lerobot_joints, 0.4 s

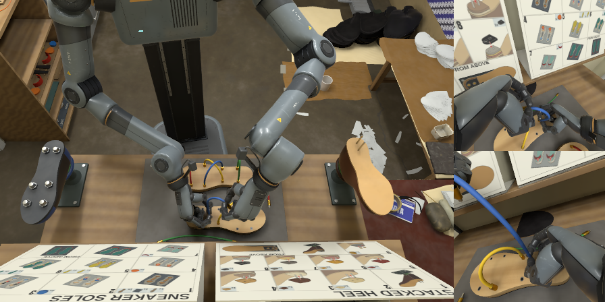R joints 15 19 -53 84 -15 -35 123, 571 39 58, 24 74 -63, 88 -44 -18, 0, tips 16 39 107, 25 55 109, 6 44 70, -13 40 63. L joints 41 45 -41 96 74 -63 39, 596 75 216, -38 -45 -81, -92 31 26, 0, tips 16 -38 108, 24 -51 110, 6 -45 64, -14 -43 56. Torso joints 729. Base. Camera 866 6 998, -47 12 -87, 19 98 3
{"right_j1.pos": 14.8, "right_j2.pos": 18.9, "right_j3.pos": -52.6, "right_j4.pos": 83.8, "right_j5.pos": -14.7, "right_j6.pos": -34.8, "right_j7.pos": 122.7, "right_grip.pos": 0, "right_thumb_x.pos": 16.4, "right_thumb_y.pos": 39.4, "right_thumb_z.pos": 106.6, "right_index_x.pos": 24.6, "right_index_y.pos": 54.6, "right_index_z.pos": 108.8, "right_middle_x.pos": 5.6, "right_middle_y.pos": 44.1, "right_middle_z.pos": 70.2, "right_ring_x.pos": -13.2, "right_ring_y.pos": 40.1, "right_ring_z.pos": 62.8, "left_j1.pos": 40.7, "left_j2.pos": 45.0, "left_j3.pos": -40.9, "left_j4.pos": 96.4, "left_j5.pos": 74.1, "left_j6.pos": -63.3, "left_j7.pos": 39.2, "left_grip.pos": 0, "left_thumb_x.pos": 16.4, "left_thumb_y.pos": -38.1, "left_thumb_z.pos": 108.4, "left_index_x.pos": 24.2, "left_index_y.pos": -50.8, "left_index_z.pos": 109.7, "left_middle_x.pos": 5.6, "left_middle_y.pos": -44.9, "left_middle_z.pos": 63.6, "left_ring_x.pos": -13.6, "left_ring_y.pos": -43.1, "left_ring_z.pos": 56.4, "t1.pos": 729.3, "forward.pos": 0.0, "left.pos": 0.0, "turn_left.pos": 0.0}

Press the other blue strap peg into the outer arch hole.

{"right_j1.pos": 15.0, "right_j2.pos": 19.2, "right_j3.pos": -52.7, "right_j4.pos": 84.6, "right_j5.pos": -14.0, "right_j6.pos": -35.7, "right_j7.pos": 122.3, "right_grip.pos": 0, "right_thumb_x.pos": 18.4, "right_thumb_y.pos": 44.4, "right_thumb_z.pos": 104.6, "right_index_x.pos": 24.6, "right_index_y.pos": 48.5, "right_index_z.pos": 105.8, "right_middle_x.pos": 5.6, "right_middle_y.pos": 44.1, "right_middle_z.pos": 66.3, "right_ring_x.pos": -13.2, "right_ring_y.pos": 40.6, "right_ring_z.pos": 58.4, "left_j1.pos": 40.0, "left_j2.pos": 44.9, "left_j3.pos": -40.8, "left_j4.pos": 95.2, "left_j5.pos": 75.0, "left_j6.pos": -62.9, "left_j7.pos": 37.7, "left_grip.pos": 0, "left_thumb_x.pos": 18.5, "left_thumb_y.pos": -46.8, "left_thumb_z.pos": 103.9, "left_index_x.pos": 24.2, "left_index_y.pos": -43.3, "left_index_z.pos": 104.7, "left_middle_x.pos": 5.6, "left_middle_y.pos": -44.9, "left_middle_z.pos": 63.7, "left_ring_x.pos": -13.4, "left_ring_y.pos": -43.1, "left_ring_z.pos": 56.3, "t1.pos": 729.2, "forward.pos": 0.0, "left.pos": 0.0, "turn_left.pos": 0.0}
